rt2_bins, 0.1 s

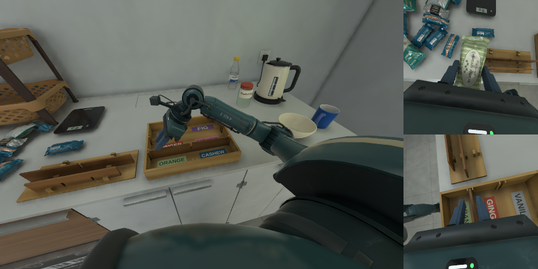R 468 -77 1003, 17 62 -77, 96 -27 0, 25. L 528 398 1122, 54 -24 -81, -42 -91 0, 52. Base. Head -30 42. Camera 102 -42 1346, 64 -37 -67, -50 -87 0

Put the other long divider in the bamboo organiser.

0 133 147 129 128 128 128 196 128 128 128 128 128 128 138 128 128 128 128 128
